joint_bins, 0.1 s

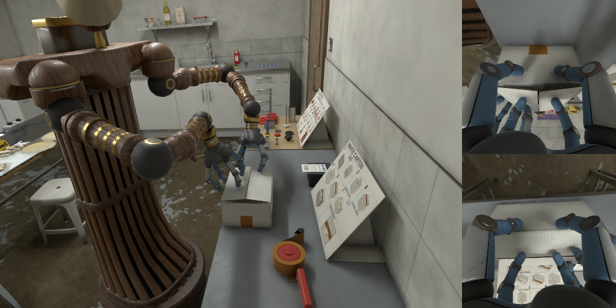R joints 13 83 -101 125 59 -86 51, 489 128 902, 31 12 -94, 41 88 24, 98, tips 0 -58 179, 59 0 179, 0 60 179, -59 1 179. L joints 84 87 -110 130 88 -48 -73, 518 277 888, 19 -48 -86, 45 82 -36, 91, tips 0 55 179, 55 0 179, 0 -56 178, -55 -1 178. Torso joints 297. Base. Camera 1067 -782 1544, -47 77 -43, 87 49 -7

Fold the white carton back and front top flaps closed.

135 129 136 130 138 124 132 100 128 131 128 126 128 128 128 126 128 130 128 128 127 127 127 128 127 128 129 118 128 128 128 128 128 128 128 128 128 128 128 128 128 128 128 128
